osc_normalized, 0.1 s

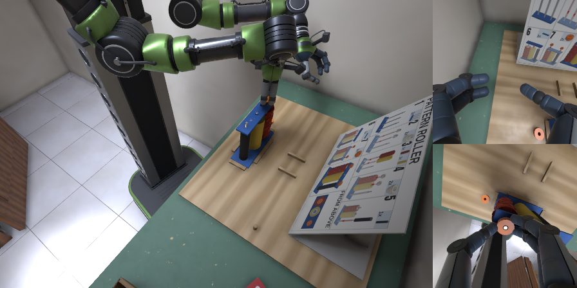R 403 205 183, 0 -1 -100, 62 -79 1, 21, tips 0 -20 144, 12 18 146, -12 18 146. L 457 418 171, 68 18 -71, 25 -97 0, 46, tips 0 32 129, 12 -31 131, -12 -31 131. Base. Camera 737 -282 687, -48 40 -78, 67 74 -4

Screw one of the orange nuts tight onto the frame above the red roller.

[0.003, 0.000, -0.002, 0.000, -0.010, -0.320, 0.91, 0.000, 0.006, 0.000, 0.000, 0.000, 0.000, 0.000, 0.000, 0.000, 0.000, 0.000, 0.000, 0.000, 0.000, 0.000, 0.27, 0.000, 0.000, 0.000, 0.000, 0.000, 0.000, 0.000, 0.000, 0.000, 0.000, 0.000, 0.000]
